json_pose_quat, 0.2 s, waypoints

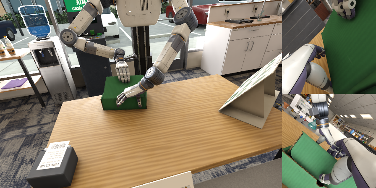R 390 -94 118, 53 12 -84, 82 19 54, 61, tips 14 9 125, 21 85 125, 4 85 125, -12 85 122, -28 88 109. L 536 -76 49, -1 -21 -98, 3 98 -21, 96, tips 15 12 123, 21 -99 126, 4 -106 125, -13 -107 122, -28 -103 103. Base. Camera 1212 26 528, -85 -4 -53, -1 100 -7
{"right": {"position": [0.390, -0.094, 0.118], "rotation": [0.177, 0.595, 0.752, 0.221], "gripper": 0.061, "thumb": [0.014, 0.009, 0.125], "index": [0.021, 0.085, 0.125], "middle": [0.004, 0.085, 0.125], "ring": [-0.012, 0.085, 0.122], "little": [-0.028, 0.088, 0.109]}, "left": {"position": [0.536, -0.076, 0.049], "rotation": [0.001, -0.015, -0.994, 0.104], "gripper": 0.096, "thumb": [0.015, 0.012, 0.123], "index": [0.021, -0.099, 0.126], "middle": [0.004, -0.106, 0.125], "ring": [-0.013, -0.107, 0.122], "little": [-0.028, -0.103, 0.103]}, "base": [0.000, 0.000, 0.000]}

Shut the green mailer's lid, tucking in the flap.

{"right": {"position": [0.387, -0.099, 0.116], "rotation": [0.155, 0.597, 0.762, 0.197], "gripper": 0.066, "thumb": [0.014, 0.006, 0.124], "index": [0.021, 0.089, 0.125], "middle": [0.004, 0.089, 0.125], "ring": [-0.013, 0.089, 0.122], "little": [-0.028, 0.091, 0.109]}, "left": {"position": [0.535, -0.076, 0.048], "rotation": [0.001, -0.020, -0.994, 0.103], "index": [0.022, -0.094, 0.127], "little": [-0.028, -0.105, 0.102]}}
